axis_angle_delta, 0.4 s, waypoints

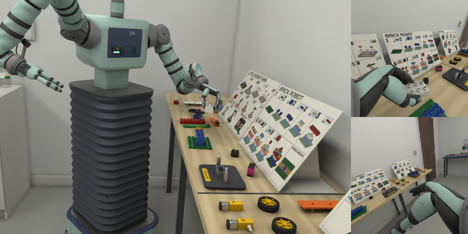R 313 -433 265, 20 82 -54, 97 -24 0, 81, tips 13 -10 103, 18 89 104, 3 90 105. L 495 147 155, 39 -56 -73, -82 -58 0, 27, tips 13 -17 105, 18 -56 106, 3 -57 105. Base. Camera 1273 -865 464, -67 69 -28, 70 71 7

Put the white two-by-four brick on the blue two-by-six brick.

right position: 0.0 -0.1 0.0; rotation: 0.49 -0.81 0.32 0.1; thumb: 0.0 0.0 0.0
left position: 0.2 -5.3 -5.6; rotation: 0.02 -0.01 1.00 11.1; gripper: 1.3; thumb: 0.1 -1.1 -0.2; index: 0.0 0.9 -0.2; middle: 0.0 0.2 -0.1
base: 0.0 0.0 0.0
